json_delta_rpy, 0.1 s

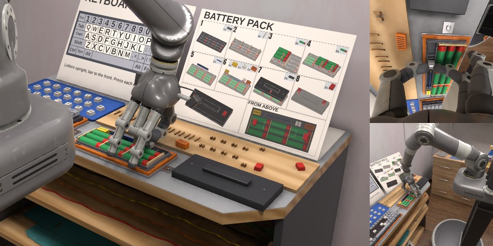R 549 92 30, -13 13 -98, -99 0 13, 8, tips 0 -17 158, 30 95 177, 0 14 160, -30 95 177. Base. Camera -289 -550 589, 76 49 -43, 55 -83 2

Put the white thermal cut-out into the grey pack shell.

{"arm": {"position": {"x": -0.1, "y": -0.6, "z": -1.0}, "grip": 0.00}}
